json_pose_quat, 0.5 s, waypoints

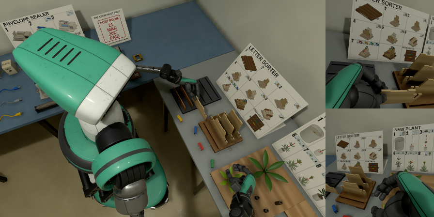R 406 -363 218, 5 71 -70, 100 -7 -1, 19, tips 15 30 124, 23 64 125, 6 64 125, -10 40 66, -21 40 60. L 512 50 100, 1 -77 -63, -100 -7 6, 0, tips 15 -40 125, 25 -51 126, 7 -55 125, -10 -43 56, -22 -42 51. Base. Camera 86 -406 1058, 21 44 -87, 89 -46 -2
{"right": {"position": [0.406, -0.363, 0.218], "rotation": [0.264, -0.676, -0.628, -0.281], "gripper": 0.019, "thumb": [0.015, 0.030, 0.124], "index": [0.023, 0.064, 0.125], "middle": [0.006, 0.064, 0.125], "ring": [-0.010, 0.040, 0.066], "little": [-0.021, 0.040, 0.060]}, "left": {"position": [0.512, 0.050, 0.100], "rotation": [0.313, 0.668, -0.608, 0.293], "gripper": 0.000, "thumb": [0.015, -0.040, 0.125], "index": [0.025, -0.051, 0.126], "middle": [0.007, -0.055, 0.125], "ring": [-0.010, -0.043, 0.056], "little": [-0.022, -0.042, 0.051]}, "base": [0.000, 0.000, 0.000]}

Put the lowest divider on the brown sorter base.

{"right": {"position": [0.406, -0.363, 0.217], "rotation": [0.264, -0.676, -0.629, -0.280], "gripper": 0.018, "index": [0.023, 0.064, 0.126], "middle": [0.006, 0.063, 0.125], "little": [-0.021, 0.039, 0.059]}, "left": {"position": [0.502, -0.057, 0.090], "rotation": [0.311, 0.667, -0.611, 0.290], "thumb": [0.019, -0.063, 0.115], "index": [0.021, -0.039, 0.120], "middle": [0.005, -0.046, 0.120], "ring": [-0.010, -0.044, 0.055], "little": [-0.021, -0.041, 0.051]}, "base": [0.000, 0.000, -0.001]}
